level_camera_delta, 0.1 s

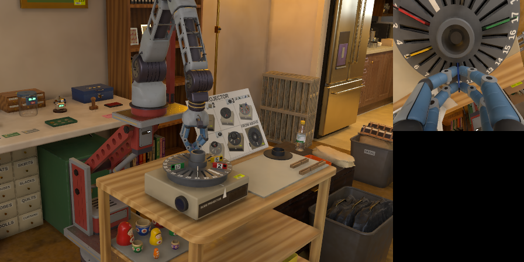R 5 536 1466, -5 99 11, -97 -3 -22, 0, tips 18 -7 146, 18 6 146, -18 8 146, -18 -6 146. Base. Camera 1542, 1 31 95, 100 -3 0

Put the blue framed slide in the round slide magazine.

R499506501496500500501t500510495i500483492m500485493r500517492 B500500500
